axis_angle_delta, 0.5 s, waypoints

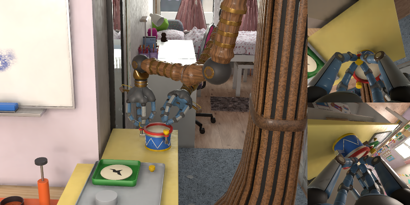R 361 -79 120, 41 72 -55, 27 48 83, 11, tips 0 -15 178, 16 0 179, 0 16 179, -15 0 179. L 480 -32 119, 0 0 -100, 34 -94 0, 19, tips 0 20 177, 18 0 177, 0 -19 177, -21 0 177. Camera 209 1738 829, 11 -94 -32, -99 -12 0

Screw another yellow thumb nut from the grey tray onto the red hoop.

right position: 0.0 0.0 -0.1; gripper: 1.8; thumb: 0.0 -0.6 0.2; index: 0.0 0.0 0.0; middle: 0.0 0.0 0.0; ring: 0.0 0.0 0.0
left position: 0.0 0.0 -0.7; rotation: -0.32 0.94 -0.09 0.3; gripper: 0.5; thumb: 0.0 -1.4 -0.8; index: -2.2 0.0 -1.3; middle: 0.0 2.1 -1.3; ring: 2.2 0.0 -1.3
